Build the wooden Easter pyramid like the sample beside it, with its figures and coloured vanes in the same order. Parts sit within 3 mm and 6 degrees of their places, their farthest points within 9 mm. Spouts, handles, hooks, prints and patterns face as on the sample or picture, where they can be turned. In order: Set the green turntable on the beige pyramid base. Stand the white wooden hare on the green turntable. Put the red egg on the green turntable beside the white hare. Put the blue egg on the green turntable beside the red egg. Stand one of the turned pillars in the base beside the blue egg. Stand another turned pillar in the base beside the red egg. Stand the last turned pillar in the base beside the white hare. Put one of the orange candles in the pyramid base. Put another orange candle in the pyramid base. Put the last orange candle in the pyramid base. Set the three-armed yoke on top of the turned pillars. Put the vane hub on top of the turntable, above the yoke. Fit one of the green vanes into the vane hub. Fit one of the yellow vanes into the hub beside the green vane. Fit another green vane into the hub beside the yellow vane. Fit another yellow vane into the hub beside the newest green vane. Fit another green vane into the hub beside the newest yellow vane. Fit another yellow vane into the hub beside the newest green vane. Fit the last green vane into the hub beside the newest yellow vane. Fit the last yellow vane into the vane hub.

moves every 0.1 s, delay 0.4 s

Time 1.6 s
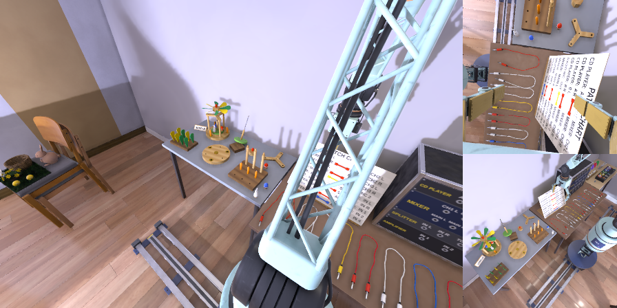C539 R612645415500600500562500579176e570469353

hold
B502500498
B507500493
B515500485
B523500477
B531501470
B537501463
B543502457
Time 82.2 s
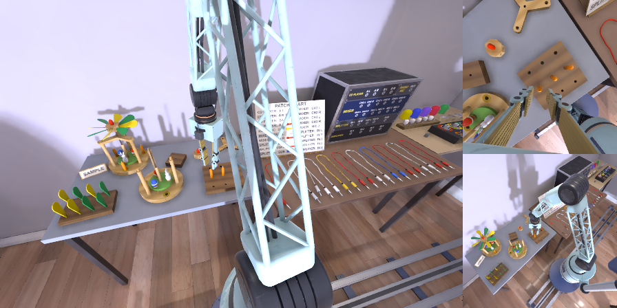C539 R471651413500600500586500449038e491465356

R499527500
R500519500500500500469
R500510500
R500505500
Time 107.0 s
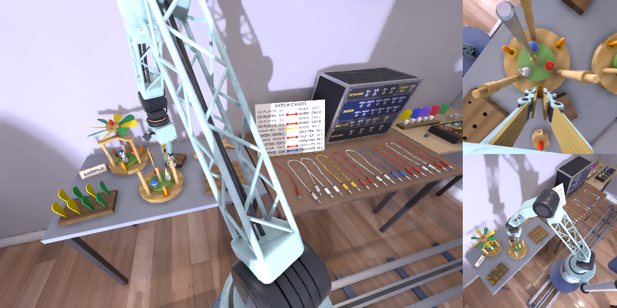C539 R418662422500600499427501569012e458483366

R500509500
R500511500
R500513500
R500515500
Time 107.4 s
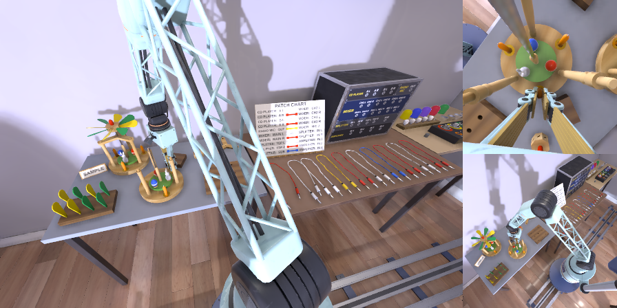C539 R418666423500600500427500568012e456484368

hold
hold
hold
hold
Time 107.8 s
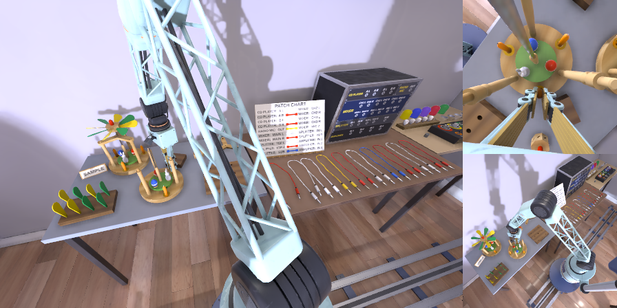C539 R418666423500600500427500568012e456485368

hold
R500511500
R500508500
R500504500500501500500
R500501500500501500530
R500500500
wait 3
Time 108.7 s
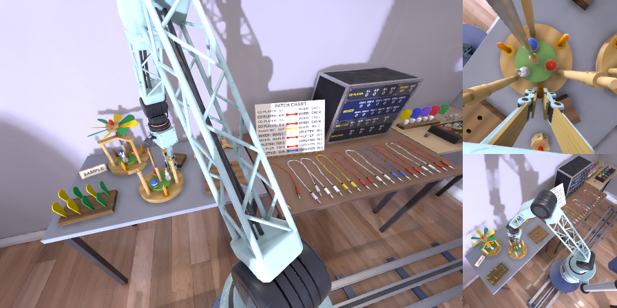C539 R418666422500600500427500569012e457484368

hold
hold
hold
R500497500500500500510
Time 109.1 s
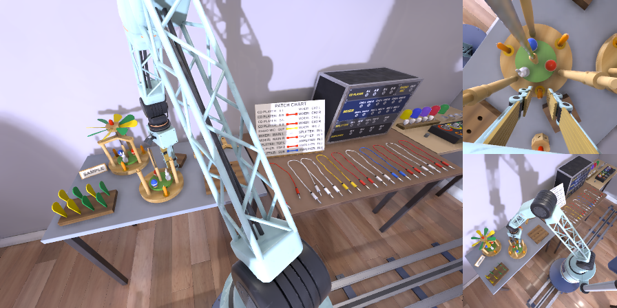C539 R418666422500600500427500569042e457484368

R500493500
R500484500
R500475501
R505464504500501500500
R512460511500504500500
R525465522499515500500
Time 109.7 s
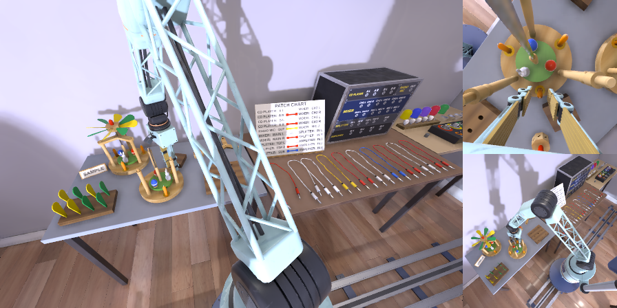C539 R418664422500600500427500569052e458482366

R535475533498526500500
R540490540498534499500
R541501541498539499500
R539511542499541498500
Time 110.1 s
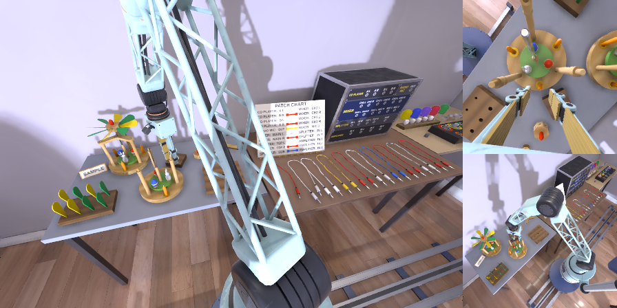C539 R421649426500600501430499572052e466475361

R539516541499541498500
R537519540500540498500
R537522540501540498500
R536523540502541498500
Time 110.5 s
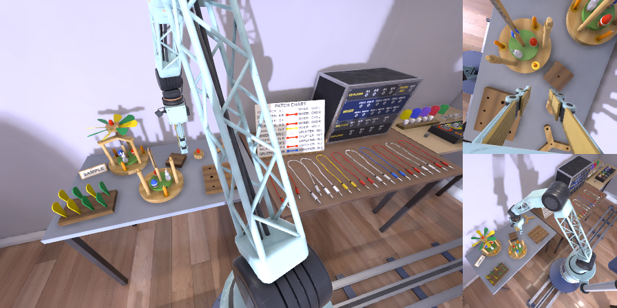C539 R435645439500600498467502594052e474476367

R536524540502541498500
R536524539503540498500
R536523539503540498500
R537522540503540498500
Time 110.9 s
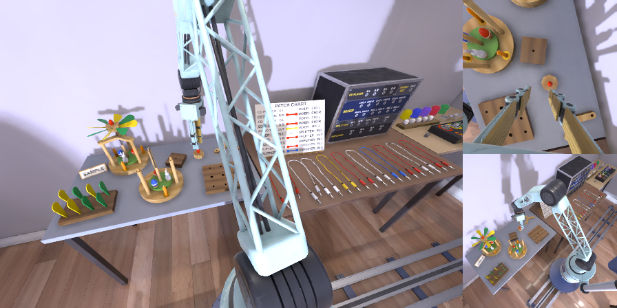C539 R452653458500600496532504595052e483487385

R539522541503538499500
R539519540503529499500
R537516537503519499500
R526511526
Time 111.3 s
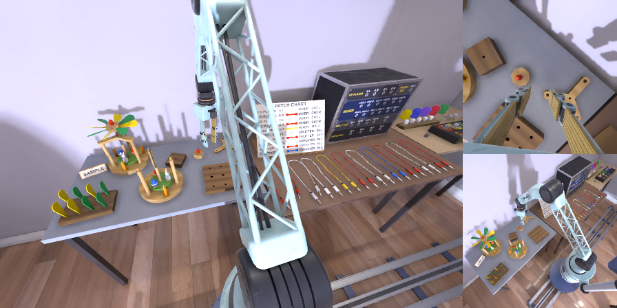C539 R467662475500600497579502561052e490497397

R515505514503502499500
hold
R502501501502500499500
hold
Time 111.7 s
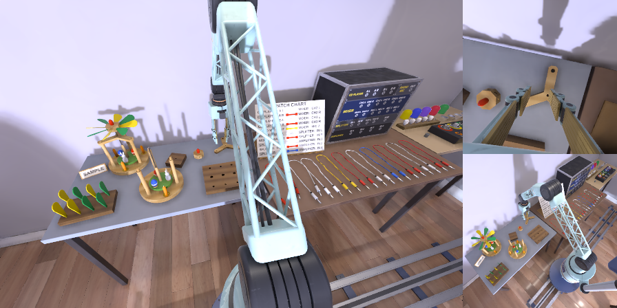C539 R482670490499600498596501528052e499506406

hold
hold
hold
hold
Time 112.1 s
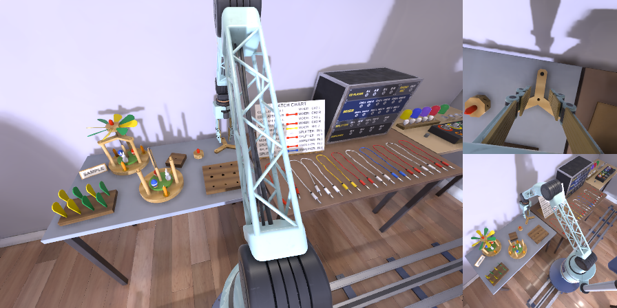C539 R485670493500600500596501527052e499506407

R499506501
R499511501
R499515501
R500512500500500500466
R500509500
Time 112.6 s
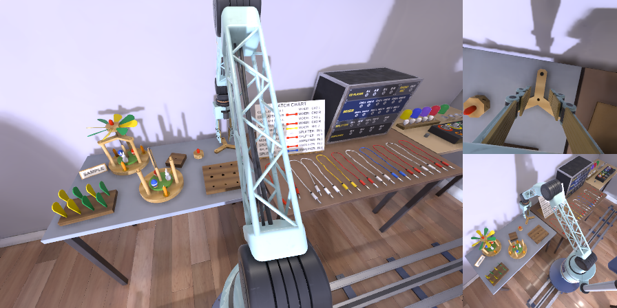C539 R485670493500600500596500528052e499506407

hold
hold
hold
hold
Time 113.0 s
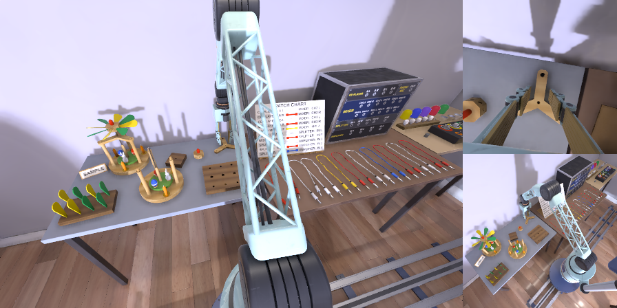C539 R484676493500600500596500528052e498510409

R500498500
R499494500
R496482496
R491471491
